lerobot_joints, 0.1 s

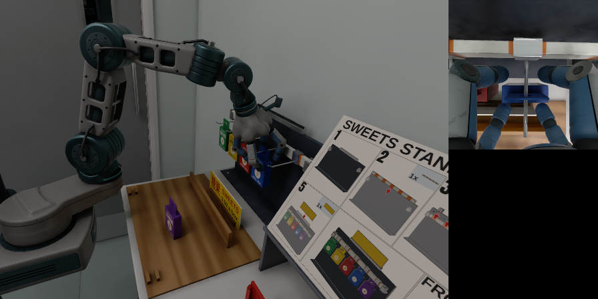R joints -25 55 7 98 -18 50 121, 637 -95 1071, 43 -2 -90, -65 -70 -29, 60, tips 0 -40 158, 40 0 158, 0 39 157, -40 0 158. Torso joints 580. Base. Camera 223 -620 1400, 43 79 -43, 89 -45 7
{"j1.pos": -24.7, "j2.pos": 55.2, "j3.pos": 7.2, "j4.pos": 98.2, "j5.pos": -18.2, "j6.pos": 50.3, "j7.pos": 121.4, "grip.pos": 37, "thumb_x.pos": 0.0, "thumb_y.pos": -39.6, "thumb_z.pos": 157.7, "index_x.pos": 39.7, "index_y.pos": 0.0, "index_z.pos": 157.8, "middle_x.pos": 0.0, "middle_y.pos": 39.0, "middle_z.pos": 157.2, "ring_x.pos": -39.7, "ring_y.pos": 0.0, "ring_z.pos": 157.7, "t1.pos": 580.1, "forward.pos": 0.0, "left.pos": 0.0, "turn_left.pos": 0.0}

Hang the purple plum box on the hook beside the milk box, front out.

{"j1.pos": -24.3, "j2.pos": 55.3, "j3.pos": 6.1, "j4.pos": 97.8, "j5.pos": -19.1, "j6.pos": 51.8, "j7.pos": 122.0, "grip.pos": 37, "thumb_x.pos": 0.0, "thumb_y.pos": -39.9, "thumb_z.pos": 157.6, "index_x.pos": 39.9, "index_y.pos": 0.0, "index_z.pos": 157.7, "middle_x.pos": 0.0, "middle_y.pos": 38.9, "middle_z.pos": 157.2, "ring_x.pos": -39.8, "ring_y.pos": 0.0, "ring_z.pos": 157.6, "t1.pos": 580.2, "forward.pos": 0.1, "left.pos": 0.0, "turn_left.pos": 0.0}
